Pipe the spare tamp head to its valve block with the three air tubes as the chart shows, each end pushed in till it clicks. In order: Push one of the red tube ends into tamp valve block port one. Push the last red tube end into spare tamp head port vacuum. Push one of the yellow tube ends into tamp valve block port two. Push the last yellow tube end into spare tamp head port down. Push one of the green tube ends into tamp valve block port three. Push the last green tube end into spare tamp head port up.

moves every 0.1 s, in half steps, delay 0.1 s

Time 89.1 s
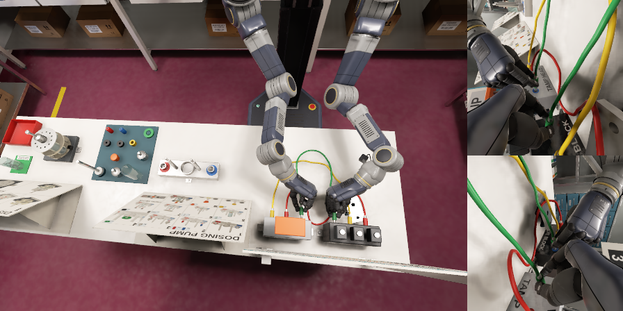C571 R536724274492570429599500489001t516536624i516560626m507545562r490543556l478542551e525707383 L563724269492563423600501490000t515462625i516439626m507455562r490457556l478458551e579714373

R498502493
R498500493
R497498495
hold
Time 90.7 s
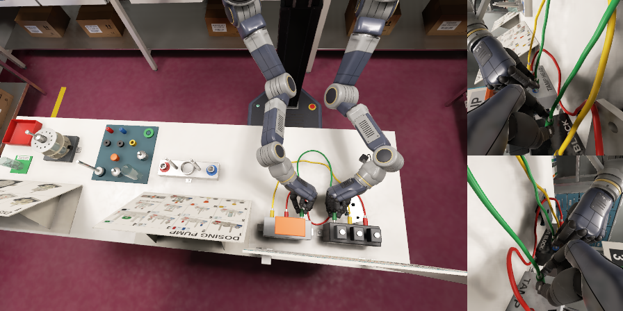C571 R536725273493570429599500490000t515538624i516560626m507545562r490543556l478542551e524706381 L563724269492563423599501490000t515462625i516439626m507455562r490457556l478458551e579714373

hold
R498498503
R498498506
R498496509
R498494509t504514495i502485495 Lt502488496i501512496
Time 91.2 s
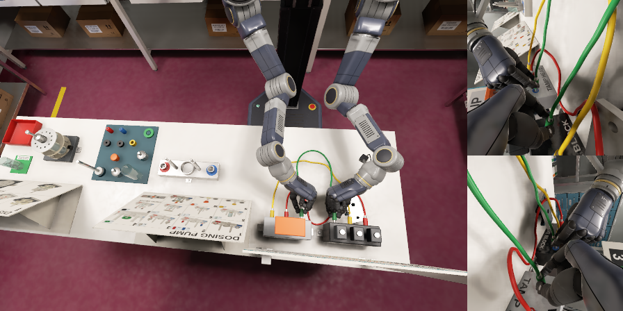C571 R535724273492570429599500489000t515538624i516560626m507545562r490543556l478542551e525707382 L563724269492563423599501490000t515462625i516439626m507455562r490457556l478458551e579714373

Rt503509498i501490497 Lt503486495i502514495
Lt502489496i501511496
Rt503510497
hold
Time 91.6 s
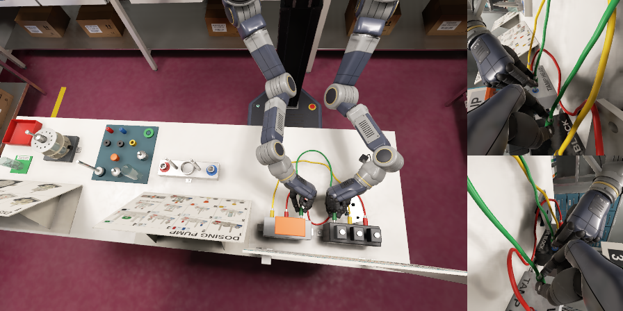C571 R535724274492570429599500489001t515536624i515560626m507545562r490543556l478542551e525707382 L563724269492563423599501490000t515462624i516439626m507455562r490457556l478458551e579714373

hold
R498500499
R498502496
R498500496
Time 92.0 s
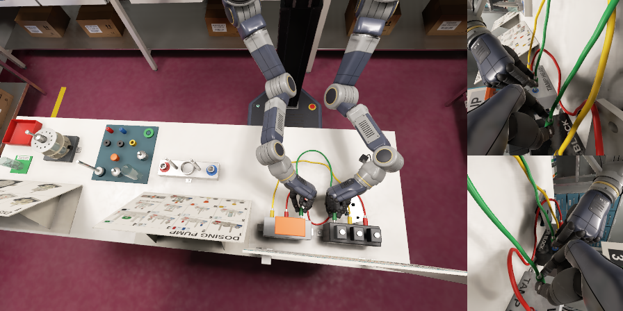C571 R535724274492570429599500489001t516537624i515560626m507545562r490543556l478542551e525707382 L563724269492563423599501490000t515462624i515439626m507455562r490457556l478458551e579714373

R500498497
hold
R500498500
hold
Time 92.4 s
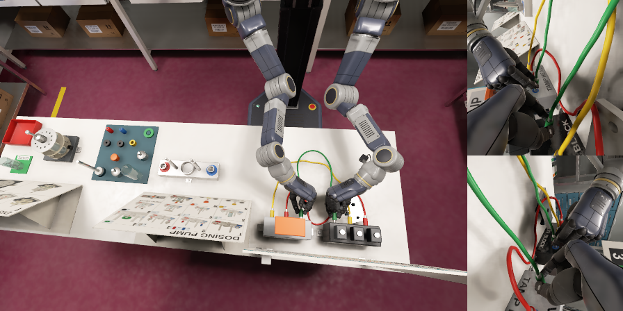C571 R535724272492570429599500489001t516537624i515560626m507545562r490543556l478542551e524707381 L563724269492563423599501490000t515462624i515439626m507455562r490457556l478458551e579714373

R499498502
Rt501510497
hold
hold
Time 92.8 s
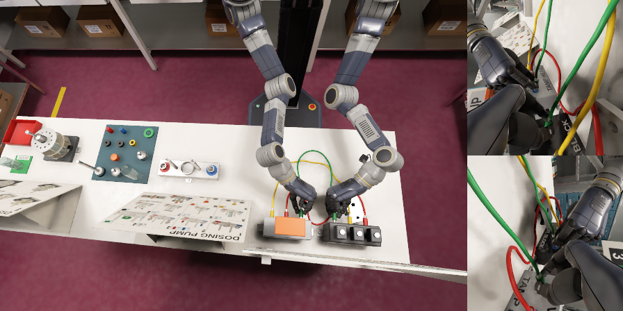C571 R535724272492570429599500489001t516537624i515560626m507545562r490543556l478542551e524706381 L563724269492563423599501490000t515462624i515439626m507455562r490457556l478458551e579714373

hold
hold
hold
R499498507
R501498511
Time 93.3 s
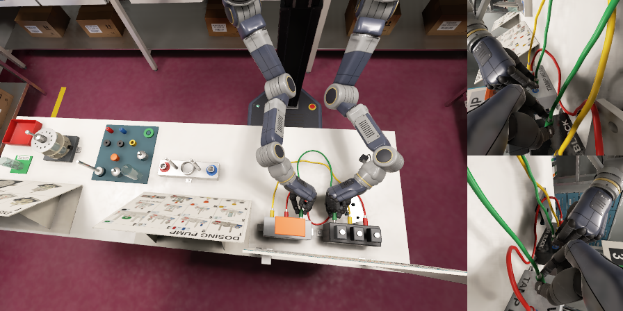C571 R535724272492570429599500489001t516537624i515560626m507545562r490543556l478542551e524706381 L563724269492563423599501490000t515462624i515439626m507455562r490457556l478458551e579714373

R503500512
R503502510
Rt501510497
R499498504
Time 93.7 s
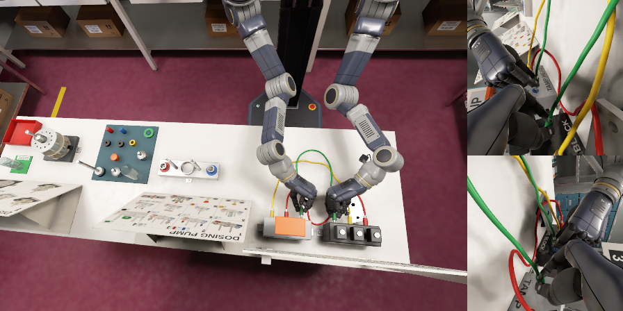C571 R536725274492570429599500489001t516537624i515560626m507545562r490543556l478542551e525708383 L563724269492563423599501490000t515462624i515439626m507455562r490457556l478458551e579714373

hold
hold
R498498499
R495496496
